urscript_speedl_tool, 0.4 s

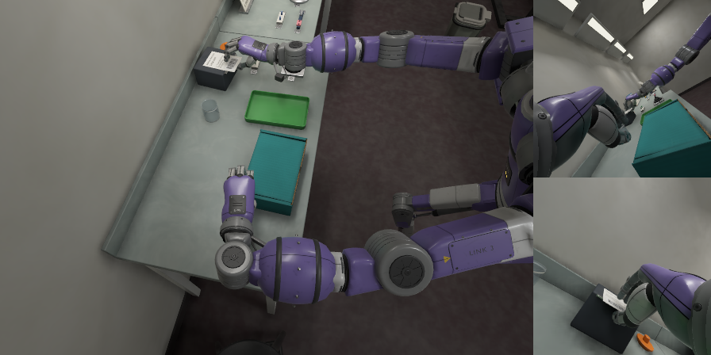R -122 682 826, -67 71 22, -67 -71 22, 24, tips 15 28 124, 21 67 125, 4 67 125, -13 67 121. L -52 625 333, -1 74 67, 2 67 -74, 14, tips 15 -32 125, 21 -61 126, 4 -62 125, -12 -62 122. Base. Camera 765, -1 87 49, 100 1 0

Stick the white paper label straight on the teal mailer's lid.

speedl(in_tool([0.000, -0.004, -0.008, 0.00, 0.00, 0.00]), a=5) # right
rq_move(233) # right
set_thumb([0.000, 0.013, 0.000]) # right
set_index([0.000, -0.015, 0.000]) # right
set_middle([0.000, -0.015, 0.000]) # right
set_ring([0.000, -0.015, 0.000]) # right
speedl(in_tool([0.000, 0.000, 0.000, 0.00, 0.00, 0.00]), a=5) # left
rq_move(218) # left
set_thumb([0.000, 0.000, 0.000]) # left
set_index([0.000, 0.000, 0.000]) # left
set_middle([0.000, 0.000, 0.000]) # left
set_ring([0.000, 0.000, 0.000]) # left
set_base([0.000, 0.000, 0.000])
